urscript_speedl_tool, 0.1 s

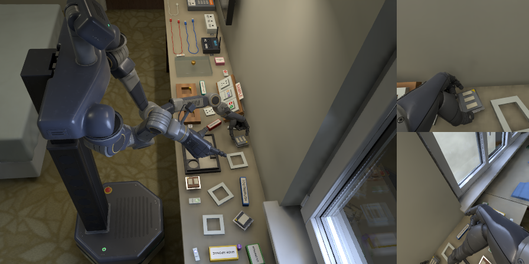R 112 948 742, 58 59 56, 56 22 -80, 72, tips 15 -12 123, 16 105 124, 6 44 74, -10 40 66, -21 39 60. L 278 1283 1055, 20 84 -50, -93 0 -37, 40, tips 15 -9 124, 15 -84 125, 6 -43 74, -10 -40 66, -21 -39 60. Base. Camera 1327, 4 77 64, 100 -6 0

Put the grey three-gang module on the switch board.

speedl(in_tool([0.000, 0.000, 0.000, 0.00, 0.00, 0.00]), a=5) # right
rq_move(65) # right
set_thumb([0.000, 0.000, 0.000]) # right
set_index([0.000, 0.000, 0.000]) # right
set_middle([0.000, 0.000, 0.000]) # right
set_ring([0.000, 0.000, 0.000]) # right
set_little([0.000, 0.000, 0.000]) # right
speedl(in_tool([-0.003, -0.007, 0.057, 0.00, 0.00, 0.00]), a=5) # left
rq_move(149) # left
set_thumb([0.000, 0.000, 0.000]) # left
set_index([0.000, 0.000, 0.000]) # left
set_middle([0.000, 0.000, 0.000]) # left
set_ring([0.000, 0.000, 0.000]) # left
set_little([0.000, 0.000, 0.000]) # left
set_base([0.000, 0.000, 0.00])
